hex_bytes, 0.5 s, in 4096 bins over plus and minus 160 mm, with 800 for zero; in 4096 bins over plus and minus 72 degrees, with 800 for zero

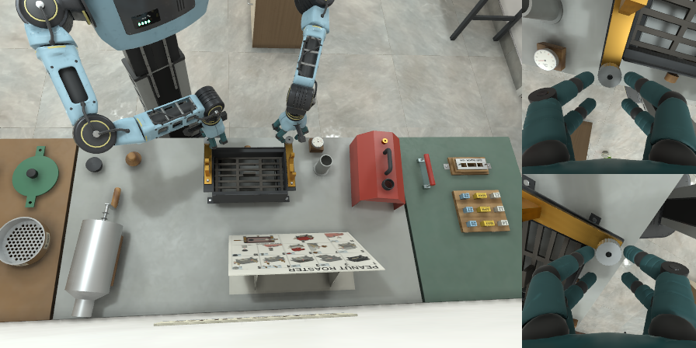R -82 1065 523, -1 100 0, -52 0 86, 32, tips 18 -24 131, 19 24 131, -19 24 131, -19 -24 131. L 174 1055 542, 0 100 -1, -96 0 -27, 33, tips 19 25 131, 19 -25 131, -19 -24 131, -19 24 131. Base. Camera 2026, 7 93 35, 100 -8 0

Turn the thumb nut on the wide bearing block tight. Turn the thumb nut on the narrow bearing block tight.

82D8978047FB8053FDB7080080080080080080080080080080080080082389686E8047FA3FCB45800800800800800800800800800800800800800800800
